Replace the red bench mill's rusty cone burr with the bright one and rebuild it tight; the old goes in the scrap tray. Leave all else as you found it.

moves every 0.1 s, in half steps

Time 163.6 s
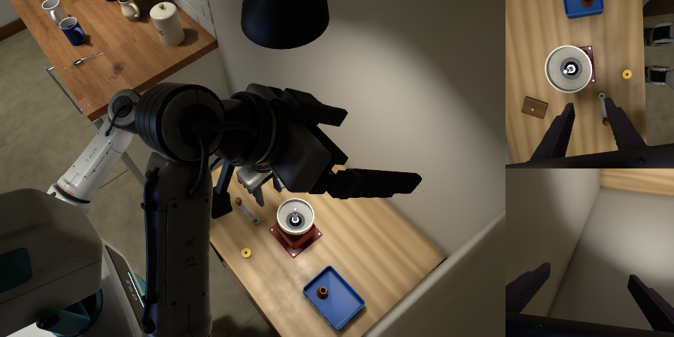C559 R532599309574562527454518587128e470612241 L490719353501600500423501437043e419651377

L453586515
L463590511e476530528
L468592509e485530520
L477594507
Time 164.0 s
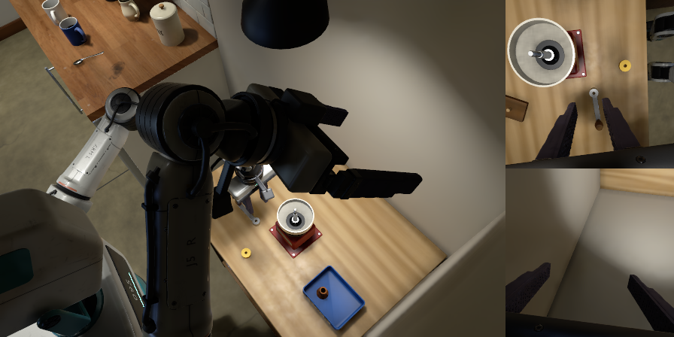C559 R532599309574562527454518587128e470612241 L482739355500600500423500437042e413658384

L484594505
L489586503
L493572502
L497548501
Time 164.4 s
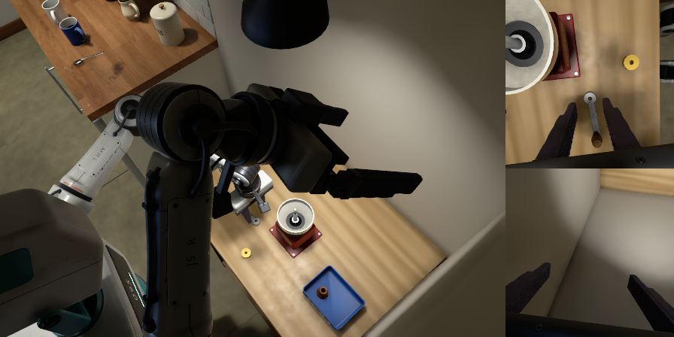C559 R533599309574562527454518587128e470612241 L479757356500600500423500437042e414667386

L500520500
hold
hold
hold
L500500500
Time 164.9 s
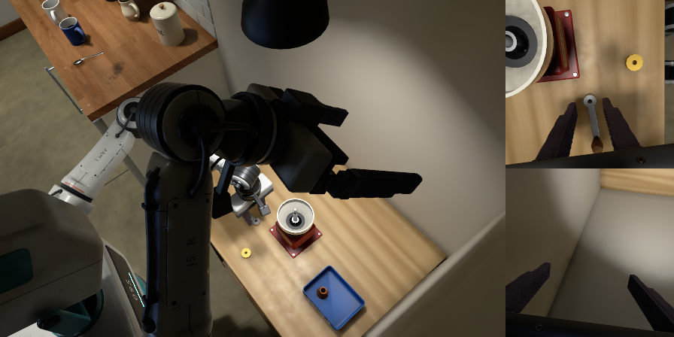C559 R533599309574562527454518587128e470612241 L479760356500600500423500437042e414668386

L499510502
L499526502
L499538502
L499544502
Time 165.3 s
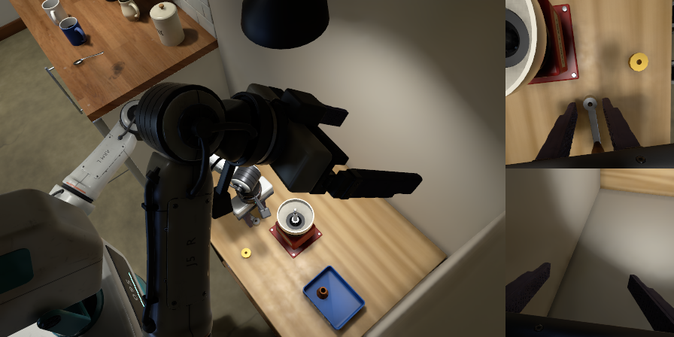C559 R533599309574562527454518587128e470612241 L479766356500600500423500437042e415671386

L500540500
L500528500
L500516500
hold
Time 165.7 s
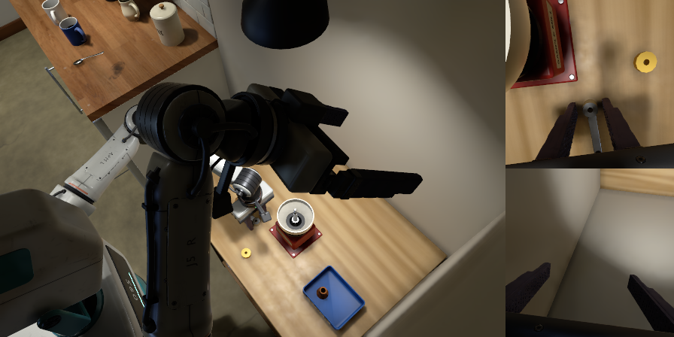C559 R533599309574562527454518587128e470612241 L479772356500600500423500437042e416674385

hold
L500500500500500500460
L500500500500500500460
L500500500500500500460
L500500500500500500464
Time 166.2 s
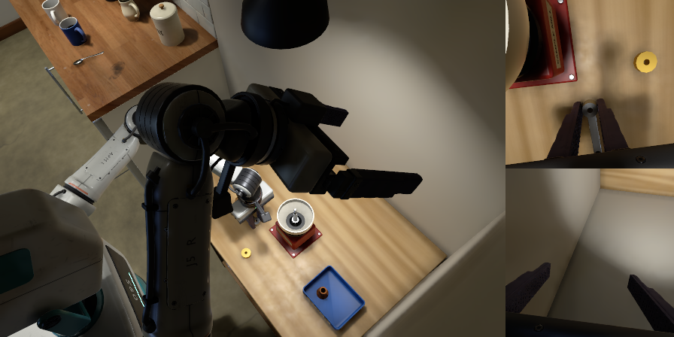C559 R533599309574562527454518587128e470612241 L479772356500600500423500437022e416674385

hold
hold
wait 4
L500480500e498482499
L500458500
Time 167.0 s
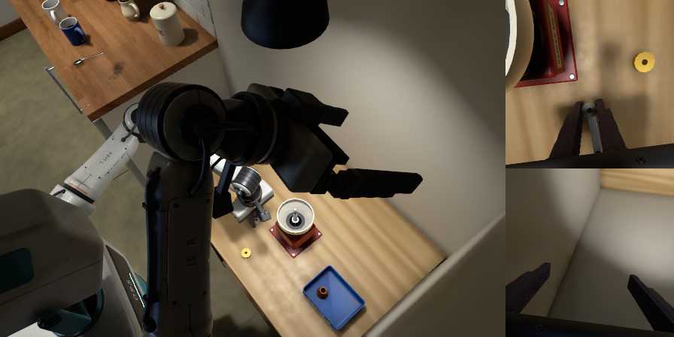C559 R533599309574562527454518587128e470612241 L479769356500600500423500437022e416673385

L503436499500498500500
L505420497500494500500
L512404495500494500500
L521396494500494500500
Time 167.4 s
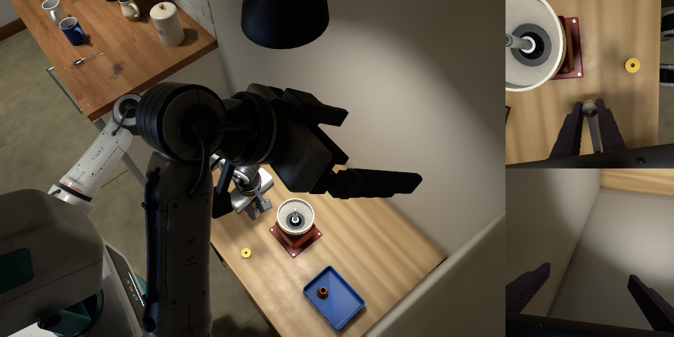C559 R533599309574562527454518587128e470612241 L481750356501600500425500434022e414665386

L532396491500494500500
L542402486500494500500
L556410482500494500500e538464460
L568418478500494500500e551468447
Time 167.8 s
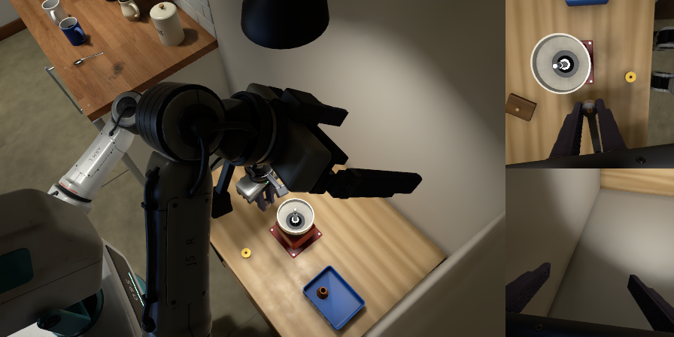C559 R532599309574562526454518587128e470612241 L491729352501600499428500430022e419656379

L581438476500494500500e563482434
L586460473501494498500
L570498478501494498500
L549528486499494497500
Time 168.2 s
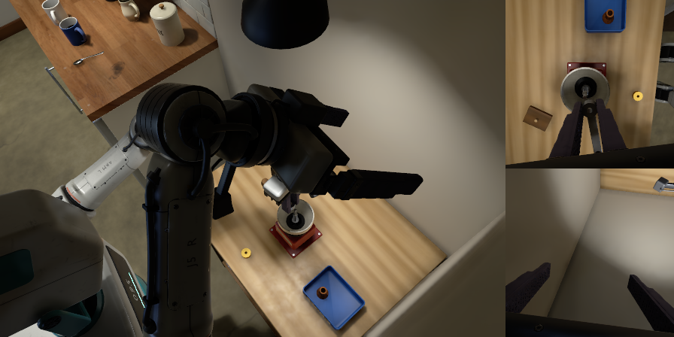C559 R533599309574562527454518587128e470612241 L507724347500600499432499427022e432655365

L524526497
hold
L501500503
hold
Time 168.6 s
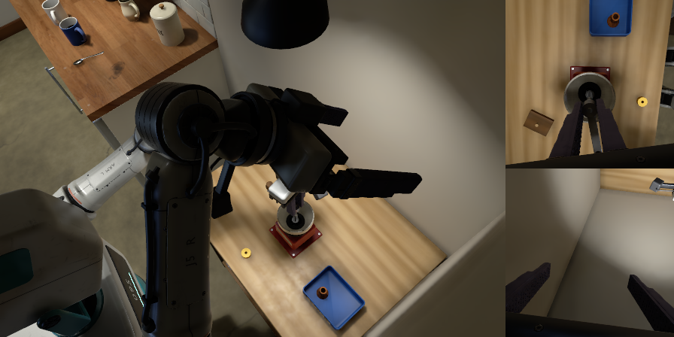C559 R532599309574562527454518587128e470612241 L509726347502600498432500426022e434658363

hold
L500504500502500501500
L498510499
L498520499
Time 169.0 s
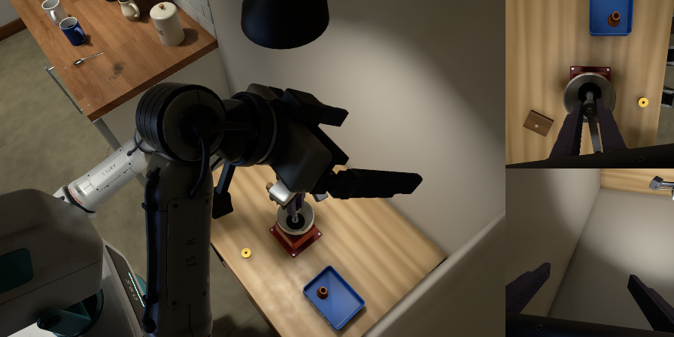C559 R533599309574562527454518587128e470612241 L509727346502600499432500426022e435658363

L499530502
L497534501
L497532503
L497524503
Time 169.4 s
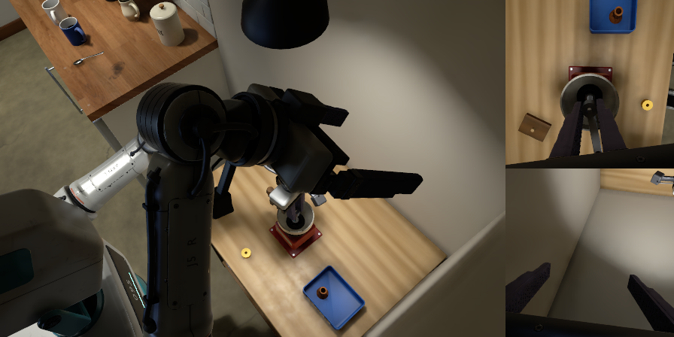C559 R533599309574562527454518587128e470612241 L509734347502600499432500426022e435661364

L497516503
L497504503
L497500503
L497498503
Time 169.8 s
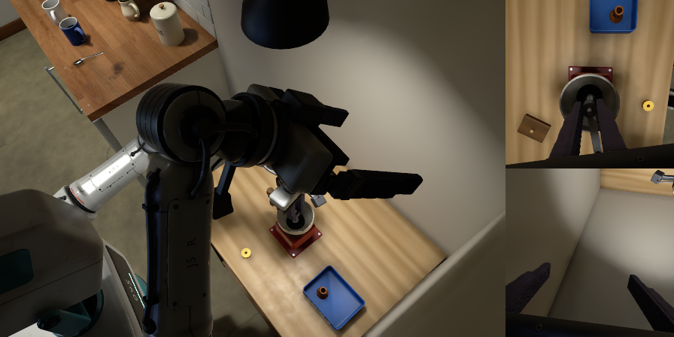C559 R533599309574562527454518587128e470612241 L509735347502600499432500426022e435662365

hold
hold
L500500500500500500500
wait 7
L500500500500500500520
hold
hold
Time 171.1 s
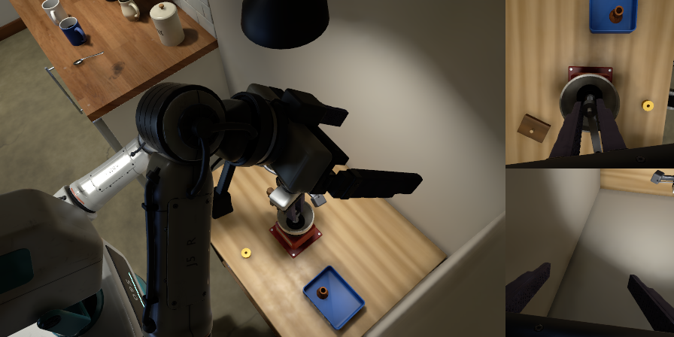C559 R533599309574562527454518587128e470612241 L509735347502600499432500426022e435662364

hold
hold
hold
hold
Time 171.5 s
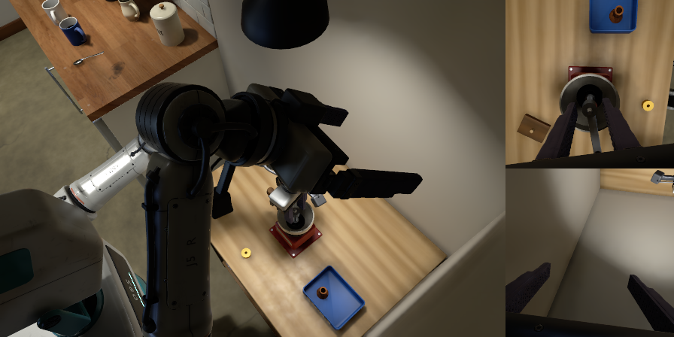C559 R533599309574562527454518587128e470612241 L509735347502600499432500426042e435662364

L498482499500490500500
L496454501499474502500
L488428498499466502500
L480412491499464502500
